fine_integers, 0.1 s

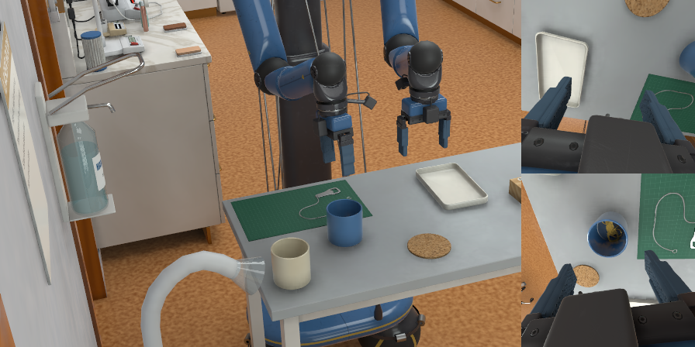R 583 -137 197, 14 2 -99, -99 -8 -14, 94. L 560 87 185, 0 0 -100, 0 -100 0, 94. Base. Camera 2128 -687 1066, -86 20 -47, 27 96 -8
58332,-13668,19738,-22281,20511,-1336,9369,55958,8706,18546,-31415,0,8,9400,0,0,0

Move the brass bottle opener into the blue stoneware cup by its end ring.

done
